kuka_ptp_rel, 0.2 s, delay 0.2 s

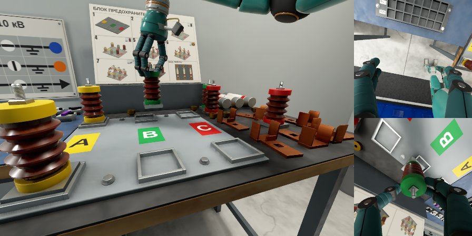R joints 105 59 -54 84 -93 96 104, 610 -177 156, 17 10 -98, -57 82 -1, 42, tips 0 -30 145, 12 30 146, -12 29 146. L joints 131 92 -76 85 -72 115 -64, 478 405 298, 0 0 -100, 0 -100 0, 126, tips 0 75 145, 12 -74 147, -12 -74 147. Torso joints 395. Base. Camera 180 -43 145, 85 -44 -30, -46 -89 0

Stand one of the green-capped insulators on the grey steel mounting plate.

R: PTP_REL {A1 -0.56, A2 2.07, A3 1.79, A4 12.55, A5 2.55, A6 0.71, A7 10.76}
R: GRIP(27.8)
